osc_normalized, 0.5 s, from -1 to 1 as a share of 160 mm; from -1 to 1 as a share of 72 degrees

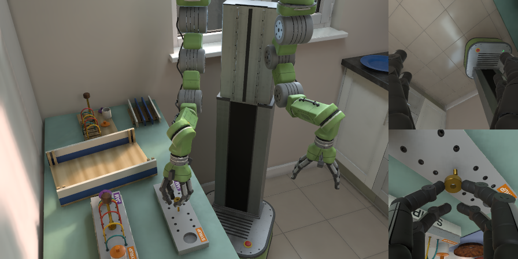R 614 -65 87, 24 -3 -97, 9 100 0, 21, tips 18 -19 146, 18 19 147, -18 13 144, -18 -11 144. L 371 379 127, 0 0 -100, 0 -100 0, 126, tips 18 74 147, 18 -74 147, -18 -74 147, -18 74 147. Base. Camera 1428 335 974, -78 -31 -55, -36 93 -1

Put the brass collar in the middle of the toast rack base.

[0.015, 0.033, -0.073, 0.002, 0.003, 0.011, 0.89, 0.000, 0.000, 0.000, 0.000, 0.000, 0.000, 0.000, 0.000, 0.000, 0.000, 0.000, 0.000, 0.000, 0.000, 0.000, 0.000, 0.000, 0.000, -1.00, 0.000, 0.000, 0.000, 0.000, 0.000, 0.000, 0.000, 0.000, 0.000, 0.000, 0.000, 0.000, 0.000, 0.000, 0.000]
